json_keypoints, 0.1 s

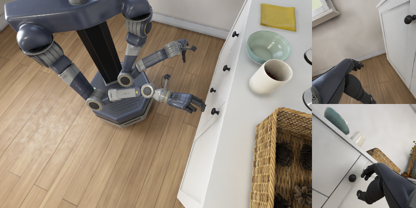R 522 311 675, 60 55 -57, 42 39 82, 38, tips 15 21 124, 24 74 125, 6 73 125, -10 40 66, -22 39 60. L 125 475 562, 2 36 -93, 81 -55 -20, 96, tips 15 12 123, 21 -106 124, 4 -106 125, -13 -107 122, -28 -104 102. Camera 711 36 1360, -38 15 -91, 40 92 -2
{"right": {"points": [449.5, 244.7, 743.8, 509.6, 299.7, 651.1, 534.1, 322.3, 698.5], "thumb": [15.0, 20.5, 124.3], "index": [23.8, 73.6, 125.2], "middle": [6.0, 73.3, 125.3], "ring": [-10.0, 40.0, 66.2], "little": [-21.6, 39.3, 59.7]}, "left": {"points": [123.6, 432.2, 674.3, 172.7, 443.2, 550.9, 78.3, 506.7, 573.5], "thumb": [15.0, 12.0, 123.1], "index": [21.1, -105.7, 124.2], "middle": [4.0, -106.2, 125.3], "ring": [-12.6, -106.9, 121.5], "little": [-28.2, -104.4, 102.2]}}

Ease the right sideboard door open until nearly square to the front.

{"right": {"points": [446.3, 265.4, 744.4, 506.6, 320.3, 651.7, 531.3, 342.8, 699.4], "thumb": [15.1, 19.8, 124.3], "index": [23.8, 73.3, 125.3], "middle": [6.0, 73.4, 125.4], "ring": [-10.0, 40.1, 66.5], "little": [-21.2, 39.3, 59.3]}, "left": {"points": [123.7, 432.0, 674.4, 172.7, 443.1, 550.9, 78.3, 506.6, 573.6]}}
